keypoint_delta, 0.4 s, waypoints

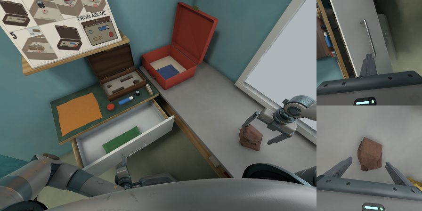R 534 666 278, -1 100 0, 72 0 -69, 128. L -205 824 182, -25 60 76, 18 80 -57, 0. Base. Head -8 55. Camera 938, 0 82 57, 100 0 0

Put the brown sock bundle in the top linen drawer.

R504502497501501501501500501 L499500500501504498499497503 B500500500 E499500
